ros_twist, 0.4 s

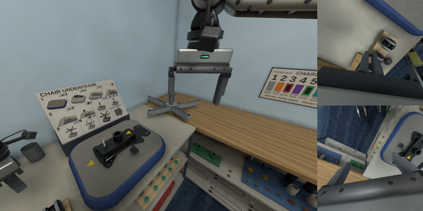R 395 -84 432, 0 0 -100, 0 100 0, 110. L 296 443 174, 0 0 -100, -38 -93 0, 9. Base. Head 2 27. Camera 131 3 548, 89 3 -46, 3 -100 0

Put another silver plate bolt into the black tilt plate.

right_twist: {linear: {x: 0.000, y: 0.000, z: 0.000}, angular: {x: 0.00, y: 0.00, z: 0.00}}
right_gripper: {position: 0.110}
left_twist: {linear: {x: 0.178, y: -0.183, z: 0.065}, angular: {x: 0.00, y: 0.00, z: 0.00}}
left_gripper: {position: 0.000}
cmd_vel: {linear: {x: 0.000, y: 0.000}, angular: {z: 0.000}}
head: {pan: 0.00, tilt: 0.00}
